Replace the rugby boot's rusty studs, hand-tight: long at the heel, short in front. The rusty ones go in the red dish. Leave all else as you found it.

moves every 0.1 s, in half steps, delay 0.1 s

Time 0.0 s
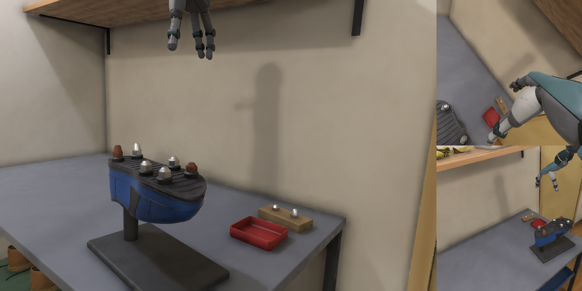C510 R484481399500600500542500591096t515488623i521606624m504606625e444478304

hold
R498500499 B501500500
R492500494 B504500500
R487500491 B508500500
R485500490 B510500500
R485500492501500502500 B510500500
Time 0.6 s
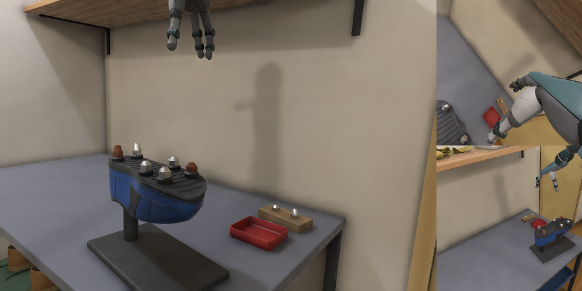C510 R484481399500600500542500591096t515488623i521606624m504606625e444476302

R485498492 B508500500
B505500500
hold
hold
hold
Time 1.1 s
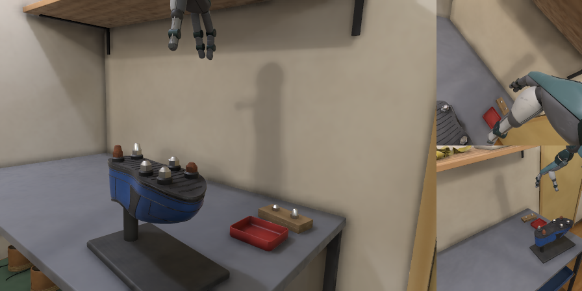C510 R484481399499600500542500591096t515488623i521606624m504606625e444473301

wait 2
Rm500497500
Ri498500500m500480498
Ri496500500m500453483
Ri495500500m502445459
Rm502463455
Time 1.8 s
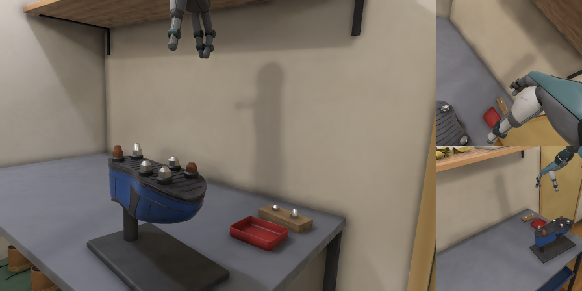C510 R484481399499600500542500591090t515488623i519605624m504581621e444473301

Ri498500500m502486469
hold
Rm500499496
Rt500502501i500498501
R503516489505508505500t500512501i500489501m500500499
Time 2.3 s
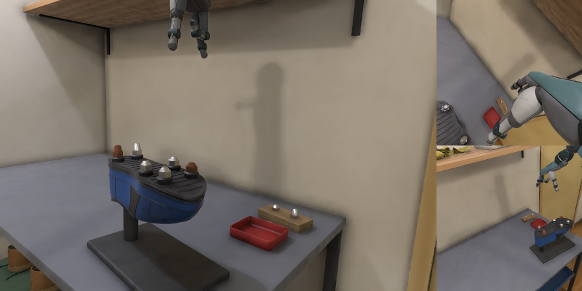C510 R484481399499600500542500591072t515488623i516605624m506543575e444473301

R505538472511522510500i500489501
R508558452517532516500t500512501i500487500
R510574444522540519500t500507499i500487500
R511584441524544520500t500506499i500487500
R510586437525544522500t500509499i500487500
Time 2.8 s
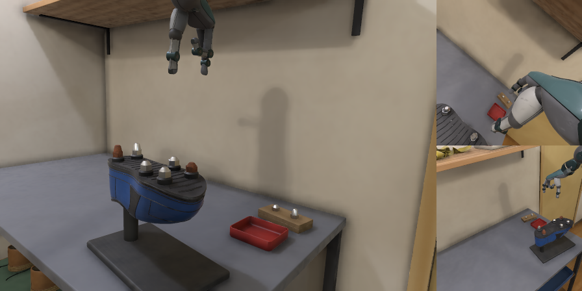C510 R486494391489598515564495577046t515503625i516585625m506543574e435462278

R510588437525544522500t500511500i500488500
R513590439525542522500t500511500i500488500
R511586441525540522500t500511500i500496500
R510580444522536521500t500509500i500496500
R508568454519530518500t500503500i500499500
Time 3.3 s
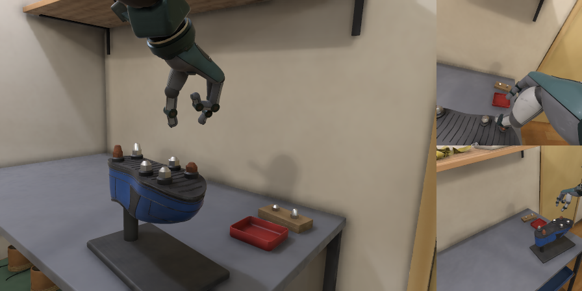C510 R487516376481588543588496547023t515519625i516570625m506543574e427460262

R507556465514522513500t501512497i502483496m500500498
R507538480508512506500t500504500i499499500m500501500
R504516491t501512497i501490497m500500499
R503502497500502500500t499499501i498507502m500500501
Ri499506501
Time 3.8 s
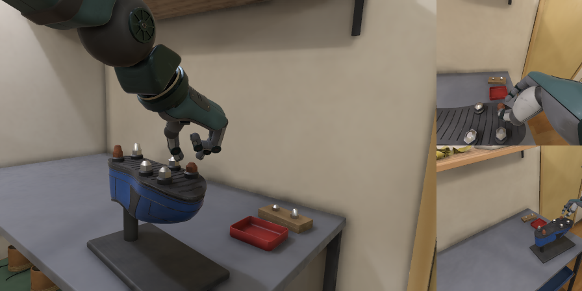C510 R488526371481582554594499534007t516531623i516560623m506544573e426460259

R500500500
R501508504
R504518507501502502500t500499500
R505522509
R501520510500500500500
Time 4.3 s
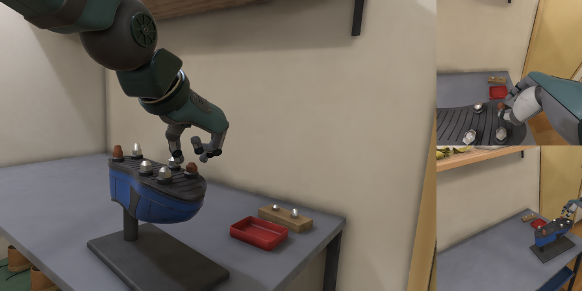C510 R489528371481582554594500533014t515527624i515568625m506544574e426460260

R498516509500498500500
R496514509
R498510507
hold
hold
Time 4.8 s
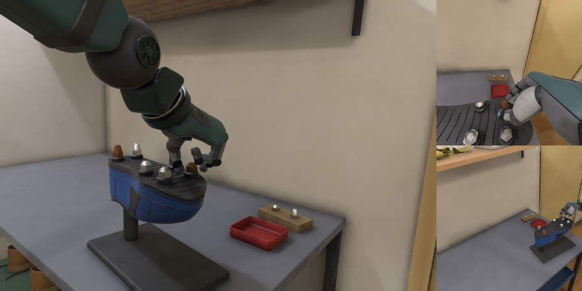C510 R489532374480582554594500534015t515526624i515568625m506544574e428460263

hold
Rt500504500i500493500
R500498500i500491500
Rt500504500i500496500
Rt500504500
hold
R498500501498496499500t500506498i501491497
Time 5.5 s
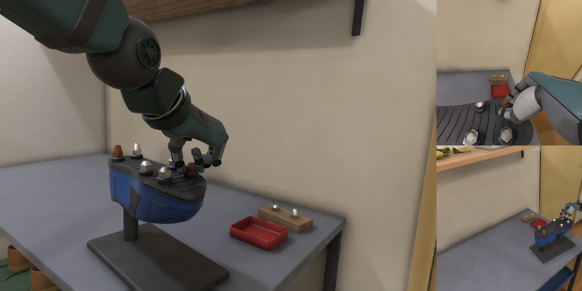C510 R489532374480582554594500534008t515531624i515562625m506544574e428460263

R499498504483484492500t503524490i505473489m500500497
R500496506469472485500t505539480i508460477
R500496508466464482500t506542476i510457473m500500497
R498496509468462482500m500500497
R496496507473462483500t503541477i509461476m500500497
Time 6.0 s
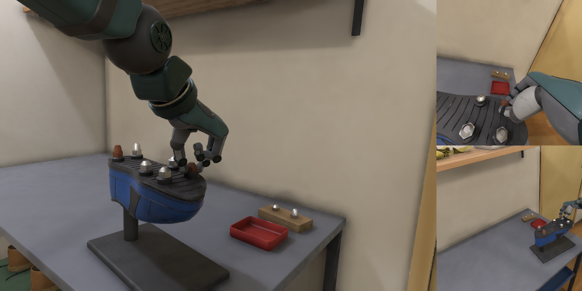C510 R489532374480591536587500549004t518533624i516559625m506544571e430460267

R496496507476464481500t500538480i508463479m500500497
R494496508478462481500t498534483i507466482m500500497
R492498508480462480500t497531485i506469484m500500497
R492498508482462480500t496528487i506471486m500500497
R491498506485466481500t495526489i505474488m500500497
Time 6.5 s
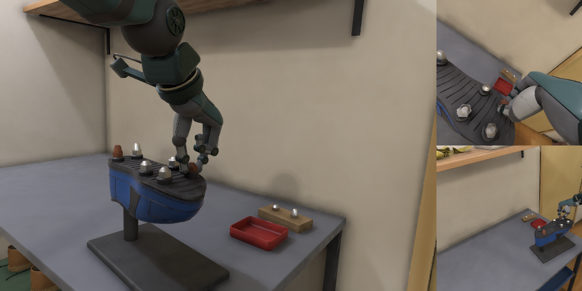C510 R489532374490599510566500575004t520533624i516559625m506544567e433461271

R493500504491478488500t495524490i505475489
Rt497523491i505476489m500501498
hold
Ri505476490
Rt502517494i503482493
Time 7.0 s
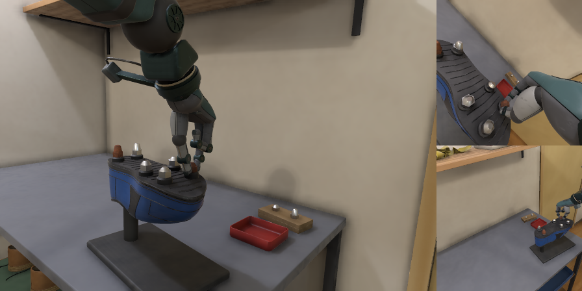C510 R488531375498600502553500585005t513533624i516560625m507545563e434461273

R499498498t501506498i501494498
Rt501499500i500501500
R499496498t501497500i500503500
R502494499499506504500t501495500i500504500
R508494498500534525500t501495501i500504500m500501503
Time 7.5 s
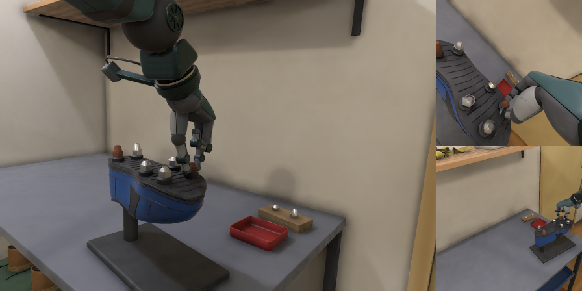C510 R488531375498600501553500585008t513531624i515563625m507545563e433461273

R512498497502566547500m500499506
R513500494500584556500m500497506
R512500493500588554500t501500500m500499506
R510500491497590551500m500501504
R508500490496592547500m500501503
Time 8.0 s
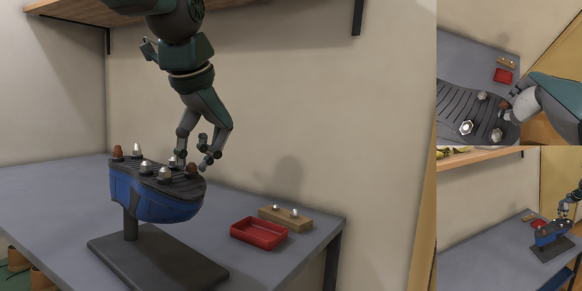C510 R489530374465593513586526545014t514526624i515567625m507543570e437462277

R505500488493592543500m500500502
R503500489489592538500
R502500491487592535500m499500502
R498500492485592531500
R495498495482592526500m500500501
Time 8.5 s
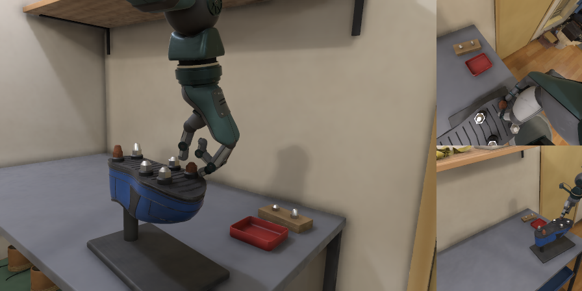C510 R490530373457579545571560462014t515527624i515567625m506544574e441465283

R493496498480584520500
R496498499487554512500
hold
hold
hold
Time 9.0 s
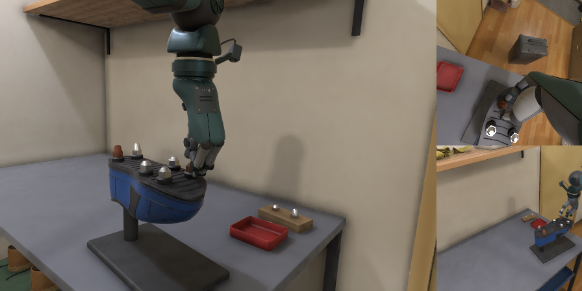C510 R489529373473580554536560429014t515527624i515567625m506544574e443466287

R501500502498500501500t500505500i500495500
R501502502
Rt500505500i500495500
R500502500500492500500t500504500i500495500
R505500503500458500500t500504500i500496500
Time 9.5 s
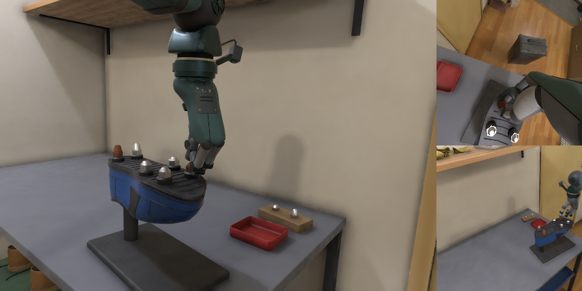C510 R489530373472580553536560429007t515531624i516562626m506544574e443467288

R510500508500422500500t500503499i500495499
R511500511500402500500t500505498i501493497m500500498
R508500514502396499500
R507500517502394499500t500505499i501493498m500500497
R503500518500392500500
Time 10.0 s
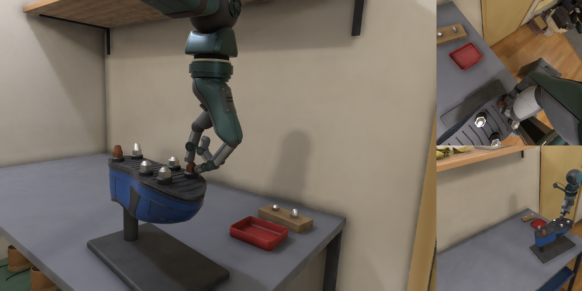C510 R490529374445580525572560466001t515536623i516560625m507544573e447469292

R499502519500390500500i501493498
R494502518500388500500i501493498
R492502517500388500500
R487502514500386500500t501503499
R485502512500384500500
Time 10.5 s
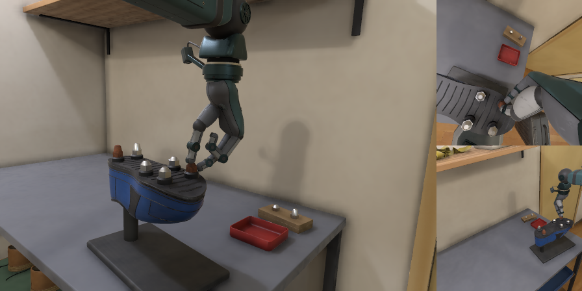C510 R490529376452580463563561548000t515537624i516558625m507544571e453477303

R482500509500384500500m500500499
R481502505500384500500
R479502499500384500500
R478500496500382500500
R480500493500384500500
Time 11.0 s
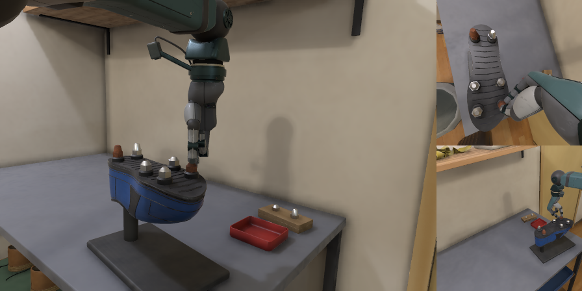C510 R489529377501580440498560580000t516537623i516559625m507544570e451479307

R482500488500384500500
R486502485498386501500
R489500482498388501500
R493500481498388501500
R495502481500390500500
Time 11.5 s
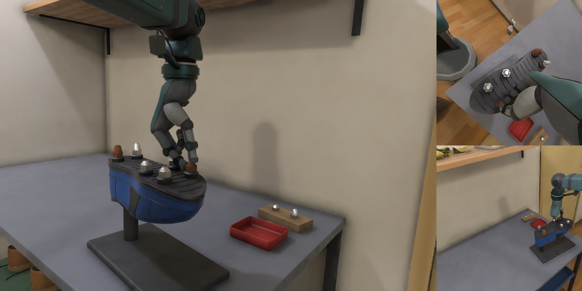C510 R486529376553580471430560539000t516537623i516559625m507544570e445474302

R499502480500392500500
R503500481498394501500
R507502481498396501500
R510502483500398500500
R511500487500404500500
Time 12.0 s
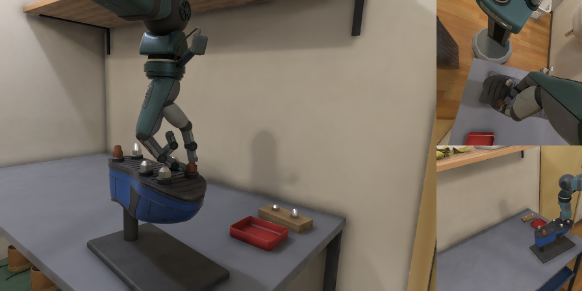C510 R486529374554580526428560465000t516537623i516558625m507544570e441468293

R509500494500440500500
R505502497500476500500
hold
hold
R502498501t500502500i501495499
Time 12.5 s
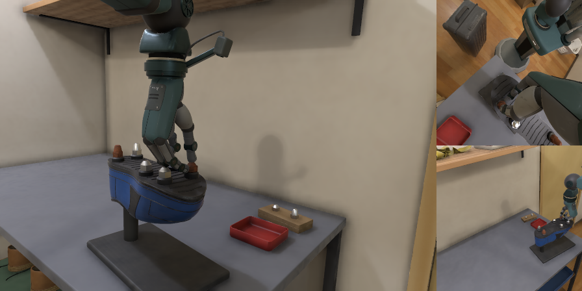C510 R486529373537580548452560437000t516537623i516558625m507544570e440466288

R502496501500508500500t500501500i500498500
R497496503500542500500t500499500i500501500
R492498508500580500500t500496500i500502499
R491500513500600500500t500494500i500504499
R494502516500604500500t500493501i500506500m500500502
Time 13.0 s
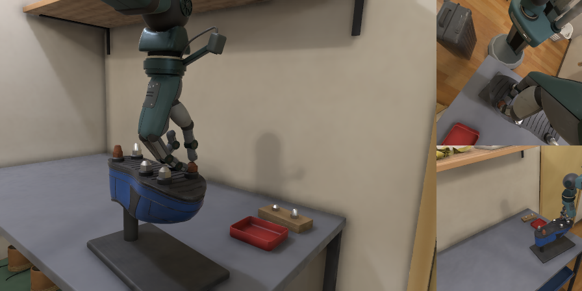C510 R486529373548580536436560452001t516536623i516560625m507544570e440467291

R496500516500606500500
R498500517500606500500t500496501m500500502
R503500518500608500500m500500502
R509500516500610500500
R512500515500612500500m500500502
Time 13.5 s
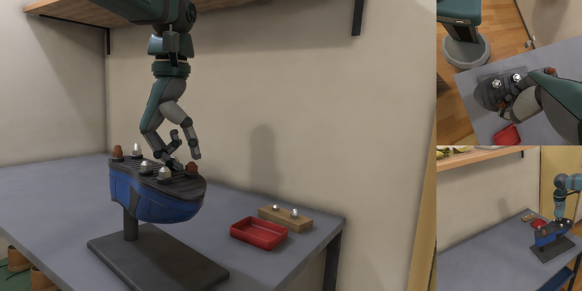C510 R486529376557580481424560525012t515529624i516566625m507544573e444472300

R514500513500614500500
R517500510500616500500i499500500
R519502507502616499500
R519502503502616499500i499501500
R520500497500616500500
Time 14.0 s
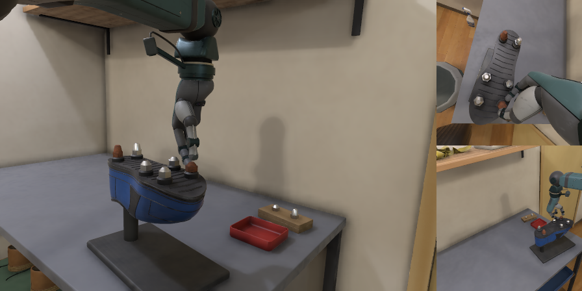C510 R488529378507580440490560579012t515528625i515565625m507544574e451479307

R519500495500618500500
R518500491500618500500
R515498486500616500500
R512500484500614500500
R508500483502614499500
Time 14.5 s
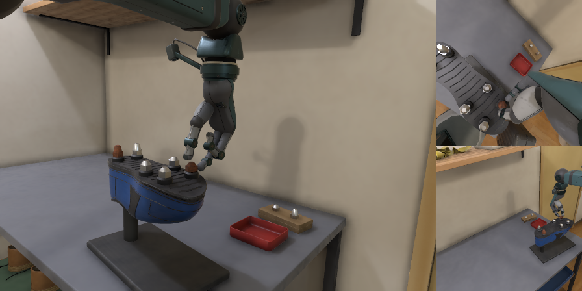C510 R490529376456579459558561554012t515528625i515566625m507544574e453478304

R503498481502612499500
R499498482500610500500
R497500482500608500500
R493500483500608500500
R490498484500606500500
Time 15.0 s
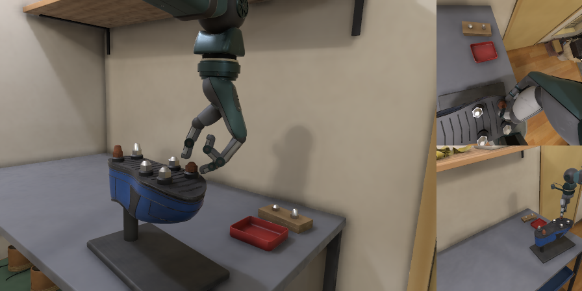C510 R491529374442580515577560480012t515528625i515566625m507544574e449470294

R489498489500604500500
R487500491500602500500
R486500493500600500500
R486500495498592501500
R491500498498560501500
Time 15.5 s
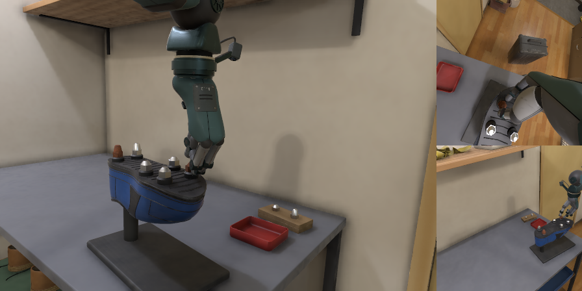C510 R489529373478580556530560426012t515528625i515566625m507544574e442466287

hold
hold
R502500499500500500500
hold
R500500500t500506500i501495500
R500502500500504500500
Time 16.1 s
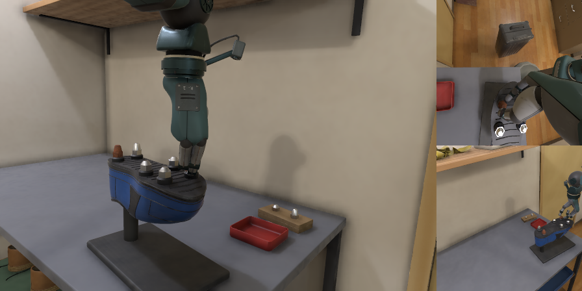C510 R488529373493580560509560421012t515528625i515566625m507544574e441466287

R498506501500508500500t500506500
Ri500496500
R500502500500496500500t500507498i500494498m500500499
R507500502500460500500m500500498
R514500505500422500500t500508498i501494499m500500497
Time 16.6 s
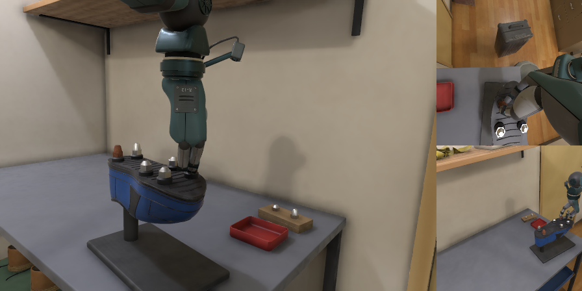C510 R488529373493580560509560421002t516535624i516559625m507544574e441466287

R516502506500402500500t500506498
R515502508500398500500i501494499
R511502511500396500500m500500499
R510502516500396500500i501495498
R507502517500394500500m500500498
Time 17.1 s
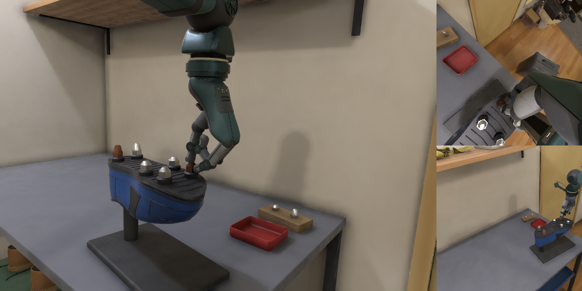C510 R490529373449580532567560457000t516537624i516558625m507544571e446468291

R503502518502392499500
R501502518502390499500t500504499
R497502519500388500500
R493502519500386500500
R488502516500384500500
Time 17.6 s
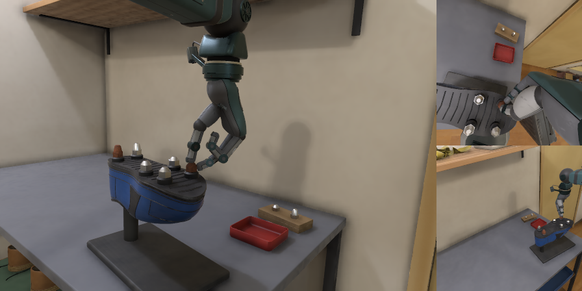C510 R491529375445580475573561532000t516537624i516558625m507544569e452474300

R485502512500384500500
R482502511500382500500
R481502507500382500500
R480502501500382500500
R479502497500382500500
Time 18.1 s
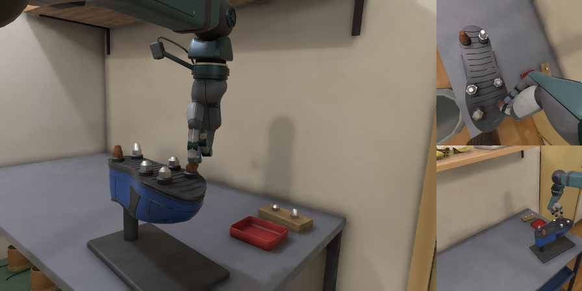C510 R489529377494580440508560579000t516537624i516558625m507544569e452479307

R480502493500382500500
R483502490500384500500
R486502487500386500500
R488502485498386501500
R491502482498386501500
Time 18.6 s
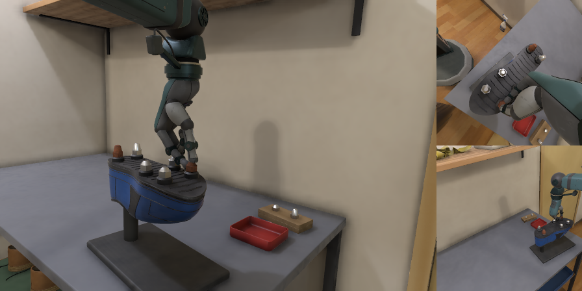C510 R487529377549580465436560548000t516538624i516558625m507544569e446475304

R495502481500388500500
R499502480500392500500
R503502481498394501500
R508502483498394501500
R510502485500396500500
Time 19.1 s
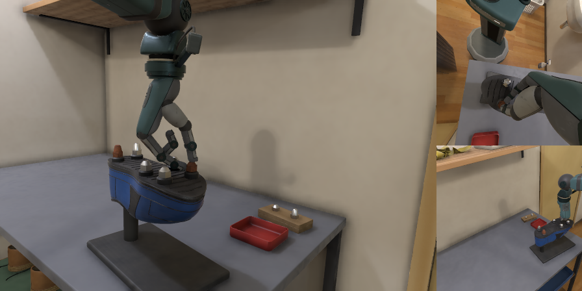C510 R486529374557580521425560472000t515538623i516558625m507544569e441469294

R511502487500404500500
R508502492500438500500
hold
hold
hold
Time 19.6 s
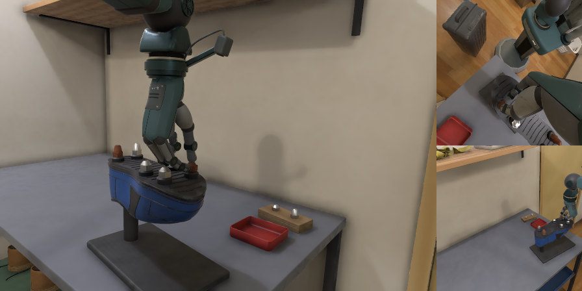C510 R487529373537580548451560437000t515538623i516558625m507544569e440466288

R502500501t500501500i500497499
R501498502500508500500t500501500i500500501
R497498505500542500500t500498500i500502500
R492498508500578500500t500495500i500504500
R491500513500598500500t500492500i500506499m500500501
R492500515500604500500t500493501i499506500m500500502
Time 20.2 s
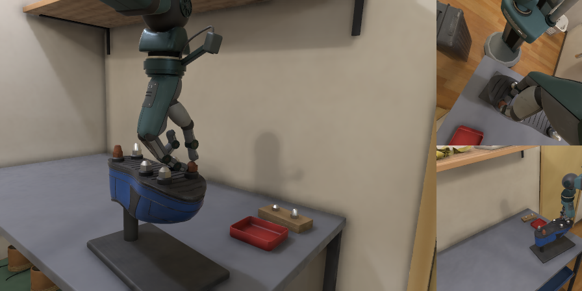C510 R486529374552580531432560459004t515535624i516562625m507544569e440467291

R496500518500606500500i499503500
R501500518500606500500t500497500m499500502
R505500517500608500500t500498500m499500502
R506500515500610500500
R510500516500612500500m500500502
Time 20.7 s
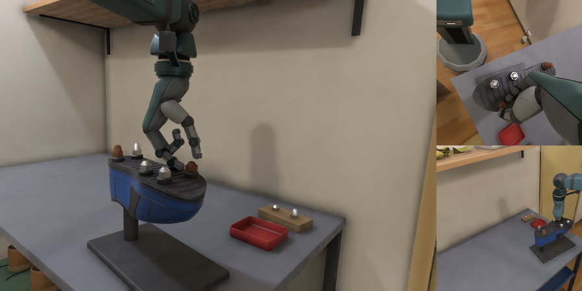C510 R486528376555580475427560532012t515528624i515566625m506544572e444472300

R514500513500614500500
R517500510502616499500
R519502507502616499500
R521502503500616500500
R520500497500616500500
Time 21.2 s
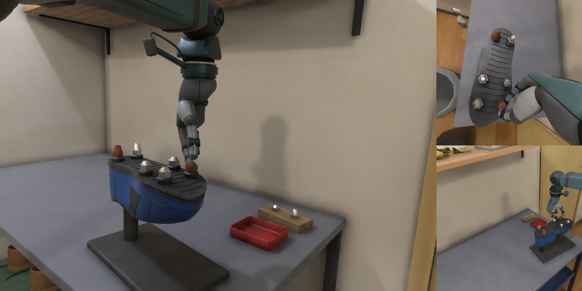C510 R488529377507580440491560579012t515528624i515566625m506544574e450479307

R519500493500618500500
R516498490500618500500
R515500488500616500500
R512500484500614500500
R508500483502614499500
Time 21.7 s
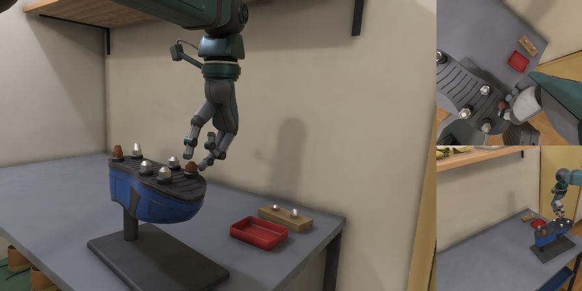C510 R491529376451580464564561547012t515528624i515566625m506544574e453477304

R504498482502614499500
R501498481500612500500
R497500480500608500500
R493500483500606500500
R490500486500606500500
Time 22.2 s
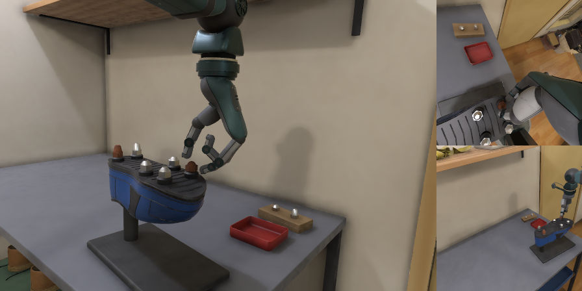C510 R491529374444580522575560472012t515528624i515566625m506544574e449470294

R489500489500604500500
R487500491500602500500
R486498493500600500500
R484500496498594501500
R491500498498560501500
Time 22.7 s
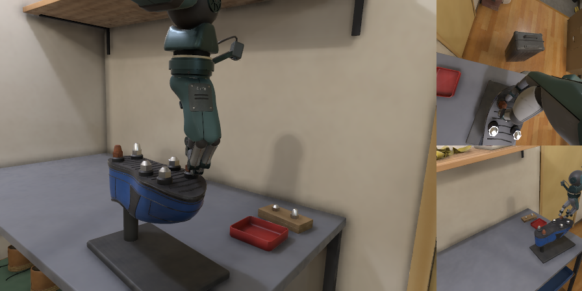C510 R489529373483580558523561424012t515528624i515566625m506544574e442466287

hold
R502500499500504500500
R500500500
hold
Rt500505500i500496500
R500502500
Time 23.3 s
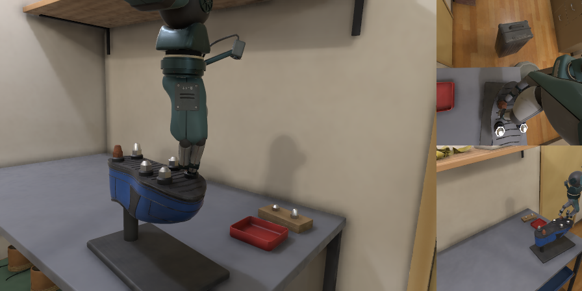C510 R488529373494580560508560421012t515528624i515566625m506544574e441466287

R500504500500498500500t500505500i500496500
R500504500t500504500i500496500
R502502499500492500500t500501500i500499500
R506500500500460500500t501506498i501494498m500500499
R512500505500424500500m500500498
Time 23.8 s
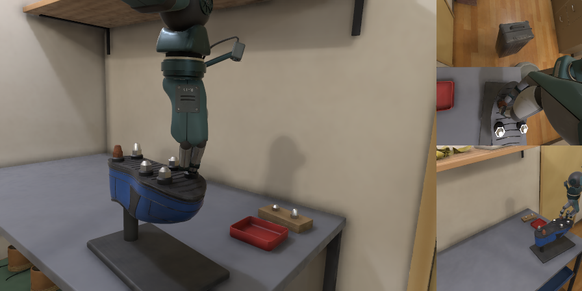C510 R488529373492580560510560421004t515533625i515561625m506544574e441466287

R514500507500404500500t501506498i501494498
R515500508500400500500t500504499i501495499m500500498
R511502511500398500500
R509502516500396500500
R507502517500394500500
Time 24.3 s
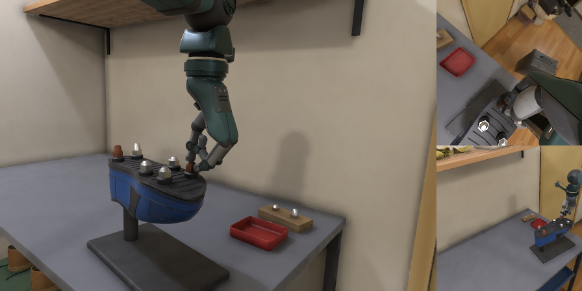C510 R490529373452580536564560452000t516537623i516558625m506544572e446468291

R503502518502392499500
R498502517502390499500
R494502518500388500500
R492502517500386500500m500500499
R488502516500386500500
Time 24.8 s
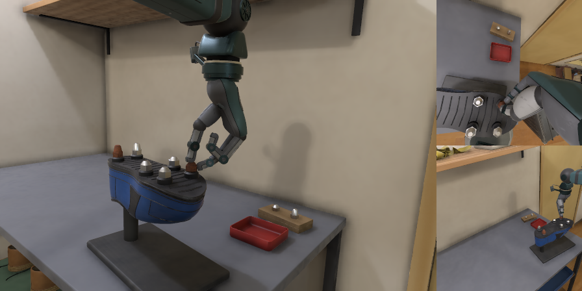C510 R491529375443580480575560526000t516537623i516558625m506544571e452475300

R485502512500384500500
R482502509500384500500
R479502506500382500500
R480502501500382500500
R481502497500382500500
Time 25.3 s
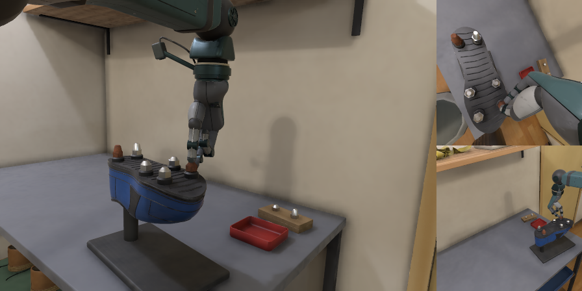C510 R489529377489580441515560579000t516537623i516558625m506544571e452479307

R481502493500384500500
R482502488498384501500
R486502485498386501500
R487502483498388501500
R493502481500388500500
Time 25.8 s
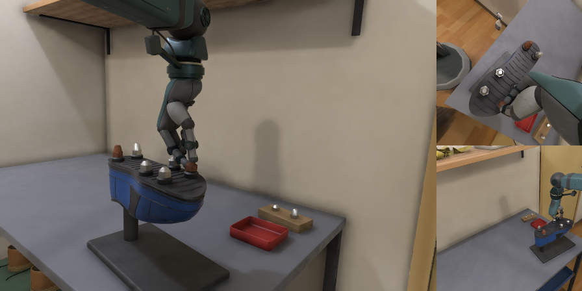C510 R487529377545580461440560553000t516537623i516558625m506544571e446475304

R497502480500390500500
R499502482500392500500
R503502481498394501500
R507502481498394501500
R510502485498396501500
